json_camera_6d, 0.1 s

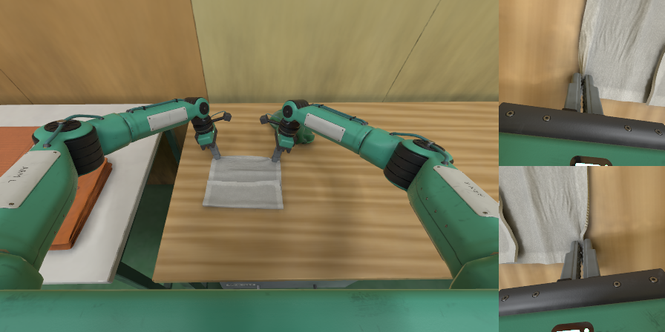R 100 -31 856, -26 73 63, 0 -65 76, 5. L -126 -41 864, 26 73 63, 1 65 -76, 4. Base. Head 0 52. Camera 1475, 0 -61 -79
{"right": {"position": [0.100, -0.031, 0.856], "rotation": [-0.966, -0.195, -0.171, -0.003, -0.652, 0.758], "gripper": 0.005}, "left": {"position": [-0.126, -0.041, 0.864], "rotation": [0.966, -0.203, -0.160, 0.009, 0.648, -0.762], "gripper": 0.004}, "base": [0.000, 0.000, 0.000], "head": [-0.001, 0.907]}

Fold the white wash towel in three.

{"right": {"position": [0.100, -0.032, 0.851], "rotation": [-0.966, -0.192, -0.174, -0.003, -0.665, 0.747], "gripper": 0.004}, "left": {"position": [-0.126, -0.043, 0.859], "rotation": [0.966, -0.200, -0.164, 0.009, 0.660, -0.751], "gripper": 0.000}, "base": [0.000, 0.000, 0.000], "head": [-0.003, 0.907]}
